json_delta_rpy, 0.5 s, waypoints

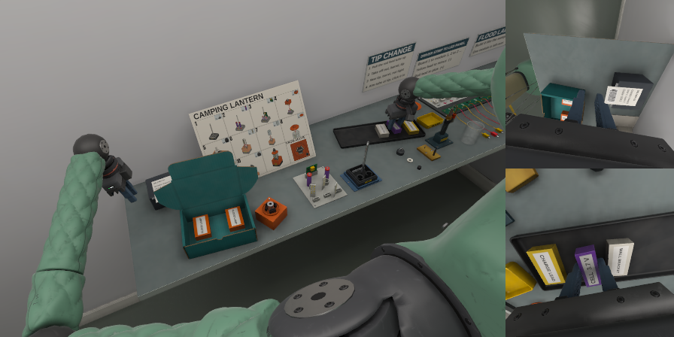R 822 -603 914, 17 -3 -98, 21 98 0, 29. L 802 492 1082, -3 -17 -99, 98 -18 0, 20. Base. Camera 22 327 1805, 68 -22 -70, -40 -91 -10

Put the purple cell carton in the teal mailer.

{"right": {"position": {"x": -4.7, "y": 51.6, "z": 112.2}, "grip": 0.24}, "left": {"position": {"x": -1.0, "y": -0.3, "z": 0.9}, "rotation": {"roll": -0.1, "pitch": 0.0, "yaw": 0.0}}}
